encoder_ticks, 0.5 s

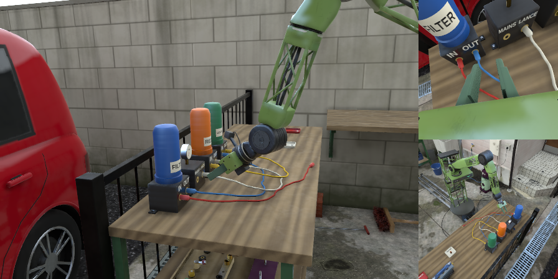R joints -14 56 106 19 -35 -7, 1014 189 96, 80 0 -61, 0 -100 0, 32. Torso joints 778. Base. Camera 448 1116 492, 51 -82 -24, -85 -52 -3
1891,2686,3254,2261,1646,1970,32,778,0,0,2048

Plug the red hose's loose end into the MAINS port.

1915,2670,3314,2511,1556,1919,32,778,0,0,2048
